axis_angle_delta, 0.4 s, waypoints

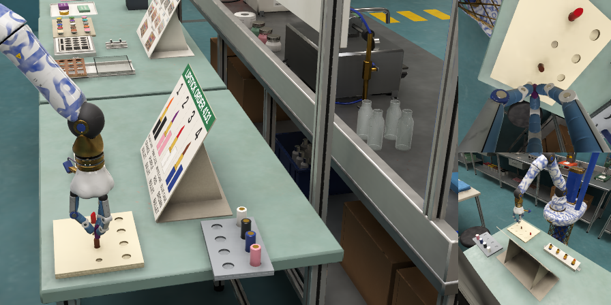R 448 -136 84, 0 0 -100, 100 1 0, 8, tips 0 -11 147, 10 6 147, -11 7 147. Base. Camera 418 -1474 883, 22 88 -43, 97 -24 0

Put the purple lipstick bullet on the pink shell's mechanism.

position: 0.5 14.9 2.8; rotation: 0.13 0.57 0.81 1.1; gripper: 0.0; thumb: 0.0 0.5 -0.2; index: -0.6 -0.4 -0.4; middle: 0.6 -0.5 -0.3
base: 0.0 0.0 0.0
